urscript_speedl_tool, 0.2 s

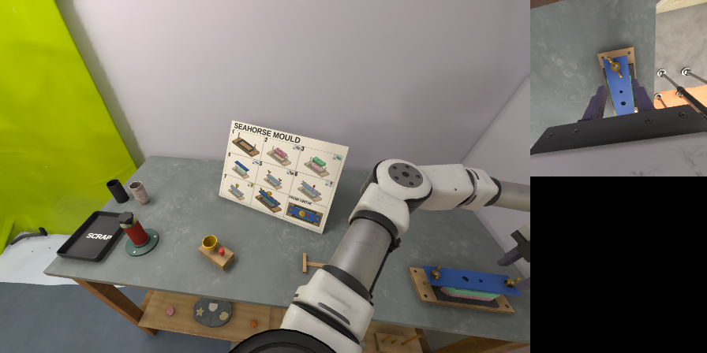R 587 498 226, 0 100 1, -8 1 -100, 44. Base. Camera 621, 0 66 76, 100 0 0

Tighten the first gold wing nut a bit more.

speedl(in_tool([-0.203, -0.024, -0.001, -0.02, -0.01, -1.53]), a=5)
rq_move(152)
set_base([0.000, 0.000, 0.00])
